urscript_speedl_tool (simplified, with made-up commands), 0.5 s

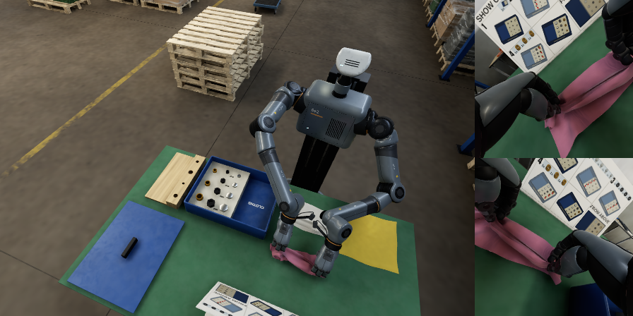R 231 1106 449, 0 100 0, -44 0 -90, 0, tips 17 43 124, 25 58 124, 6 53 126, -13 49 121. L 368 1116 359, 0 100 0, 44 0 90, 0, tips 17 -42 124, 25 -58 124, 6 -53 126, -13 -50 121. Base. Camera 1985, 2 76 65, 100 -3 0

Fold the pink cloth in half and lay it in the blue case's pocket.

right: speedl(in_tool([0.000, 0.000, 0.000, 0.00, 0.00, 0.00]), a=5)
right: rq_move(254)
right: set_thumb([0.000, 0.000, 0.000])
right: set_index([0.000, 0.000, 0.000])
right: set_middle([0.000, 0.000, 0.000])
right: set_ring([0.000, 0.000, 0.000])
left: speedl(in_tool([0.000, 0.000, 0.000, 0.00, 0.00, 0.00]), a=5)
left: rq_move(215)
left: set_thumb([-0.003, 0.043, 0.008])
left: set_index([0.001, -0.015, 0.004])
left: set_middle([0.000, -0.031, 0.004])
left: set_ring([-0.003, -0.025, 0.000])
set_base([0.000, 0.000, 0.000])
